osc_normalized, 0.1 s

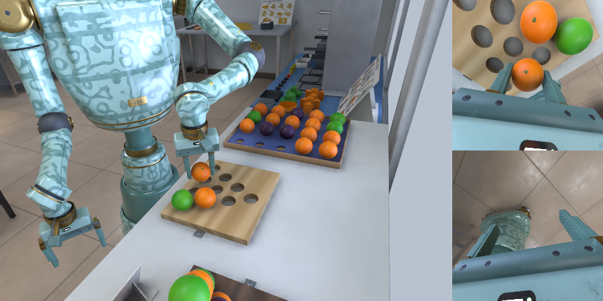R 360 -283 767, 0 0 -100, 0 -100 0, 110. L 416 73 919, -1 1 -100, -33 -94 0, 53. Base. Camera 1024 -159 1385, -75 39 -53, 49 87 -6

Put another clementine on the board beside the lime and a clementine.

[0.000, 0.000, 0.000, 0.000, 0.000, 0.000, -1.00, 0.011, -0.038, -0.044, 0.000, 0.000, -0.009, 0.07, 0.000, 0.000, 0.000]
